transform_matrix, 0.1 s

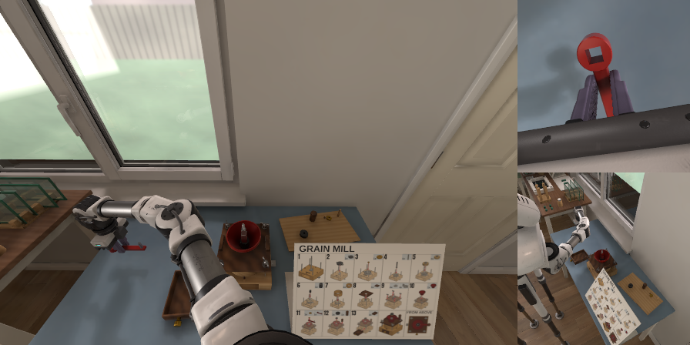R 541 607 72, 1 0 -100, 98 18 1, 17. Base. Camera 256 16 725, 79 15 -60, 18 -98 0
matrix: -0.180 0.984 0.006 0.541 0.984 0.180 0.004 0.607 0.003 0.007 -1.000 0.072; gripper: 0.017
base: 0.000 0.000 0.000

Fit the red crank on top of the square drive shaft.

matrix: -0.179 0.984 0.000 0.547 0.984 0.179 -0.001 0.560 -0.001 0.000 -1.000 0.101; gripper: 0.000
